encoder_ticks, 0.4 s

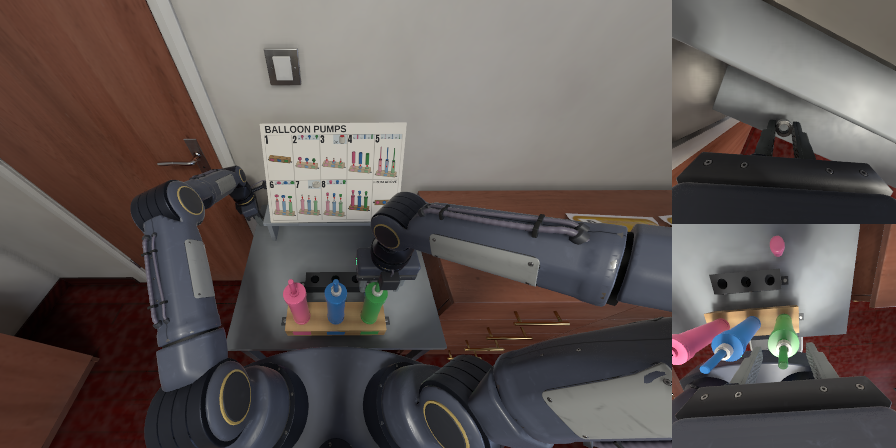R joints -26 4 12 125 -18 64 47, 274 -96 249, 0 0 -100, 1 -100 0, 62. L joints 12 63 -1 53 -11 58 -78, 643 288 35, 6 -16 -98, -94 -34 0, 22. Torso joints 515. Base. Camera 50 0 743, 63 0 -78, 0 -100 0
1747,2096,2180,3472,1839,2780,2586,62,2186,2766,2040,2655,1926,2709,1163,22,515,0,0,2048

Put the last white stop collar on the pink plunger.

1759,2034,2178,3381,1871,2883,2361,62,2149,2656,2044,2680,1927,2800,1187,0,515,0,0,2048
